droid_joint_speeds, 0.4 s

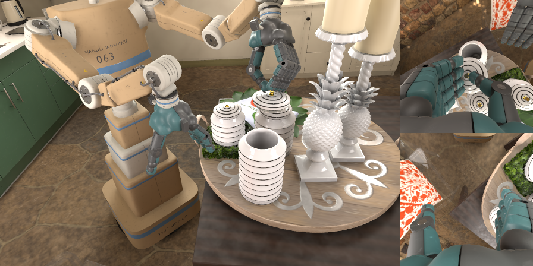R joints 69 2 53 12 -117 -70, 672 -80 238, 0 0 -100, 0 100 0, 156, tips 0 -96 181, 43 93 184, 14 93 184, -14 93 184, -43 93 184. L joints 71 28 59 46 -100 34, 773 210 395, 41 -37 -83, -89 -37 -27, 10, tips 0 19 179, 43 -17 183, 14 -17 183, -14 -17 183, -43 -17 183. Torso joints 499. Camera 1268 -374 802, -67 43 -60, 60 79 -10

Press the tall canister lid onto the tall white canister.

[0.00, -0.01, 0.01, -0.01, 0.00, 0.00, 0.00, 0.000, 0.000, 0.000, 0.000, 0.000, 0.000, 0.000, 0.000, 0.000, 0.000, 0.000, 0.000, 0.000, 0.000, 0.000, 0.37, -0.28, -0.58, -0.49, 0.25, 0.17, 1.00, 0.000, 0.000, 0.000, 0.000, 0.000, 0.000, 0.000, 0.000, 0.000, 0.000, 0.000, 0.000, 0.000, 0.000, 0.000, 0.000]
